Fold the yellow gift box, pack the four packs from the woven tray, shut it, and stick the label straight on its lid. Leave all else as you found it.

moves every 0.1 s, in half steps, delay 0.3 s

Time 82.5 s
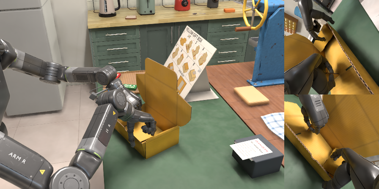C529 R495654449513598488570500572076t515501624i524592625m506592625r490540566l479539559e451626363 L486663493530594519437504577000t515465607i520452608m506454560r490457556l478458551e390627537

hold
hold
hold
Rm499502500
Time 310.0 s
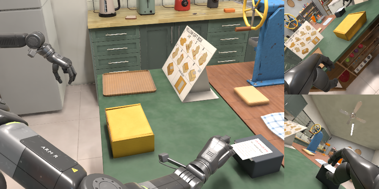C529 R559646419552558563548419534022t515528624i524565625m506566625r490540566l479539560e478599330 L405636534500600501400500504030t515476624i524431625m506431626r490460566l479461560e304585528

hold
R499496498
hold
hold
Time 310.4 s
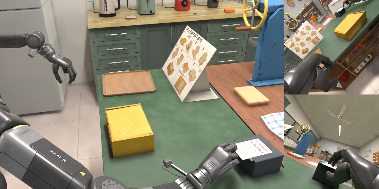C529 R565652421563545563548413514022t515528624i524565625m506566625r490540566l479539560e478611339 L405636534500600500400500504030t515476624i524431625m506431626r490460566l479461560e304585528

hold
R516498507
R533498513
R541498515
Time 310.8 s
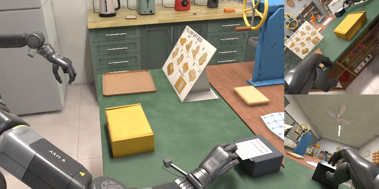C529 R565651420563545563548413514022t515528624i524565625m506566625r490540566l479539560e478611339 L405636534500600500400500504030t515476624i524431625m506431626r490460566l479461560e304585528

R538496513t500503500i500497500m500497500
R523496507t500505500i500495500m500495500
R508498502i500495500m500495500
R502498499t500504500i500494500m500495500
